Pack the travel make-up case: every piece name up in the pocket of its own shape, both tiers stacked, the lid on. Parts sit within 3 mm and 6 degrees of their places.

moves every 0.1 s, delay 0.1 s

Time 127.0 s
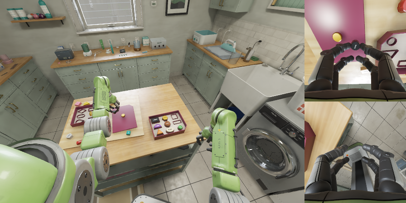C546 R577668326500600500576500435034t518475647i518525647m482524646r482475646e552621254 L421668395505600502401505484018t518517646i518483646m482490644r482509644e432615320 E515545

L440503498499479499500
L451502499500484499500
L465503500500490500500
L478503502
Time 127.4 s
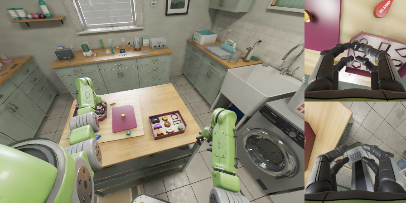C546 R578668326500600500576500435034t518475647i518525647m482524646r482475646e552621254 L398668392506600503411507454018t518517646i518483646m482490644r482509644e420610321 E515545

L488502503
L494502504
hold
L497503504500500500500
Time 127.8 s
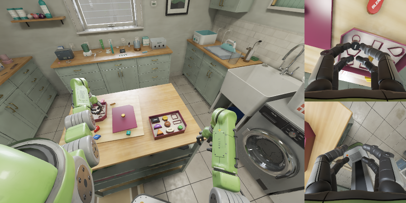C546 R578668326500600500576500435034t518475647i518525647m482524646r482475646e552621254 L392668392505600504413507451018t518517646i518483646m482490644r482509644e417609322 E515545

L497503503
hold
hold
L497511504
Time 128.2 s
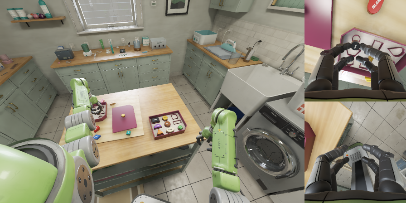C546 R578668326500600500576500435034t518475647i518525647m482524646r482475646e552621254 L392668392505600504413507451018t518517646i518483646m482490644r482509644e417609322 E515545

L497520505499499500500
L497525504
L496523505
L496521504
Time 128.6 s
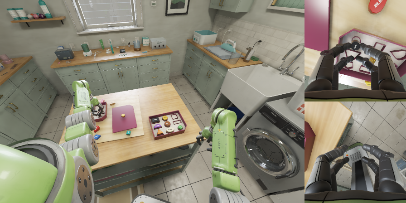C546 R578668326500600500576500435034t518475647i518525647m482524646r482475646e552621254 L392673392505600503414506450018t518517646i518483646m482490644r482509644e417609322 E515545

L496517505
L496513505
L496509505
hold
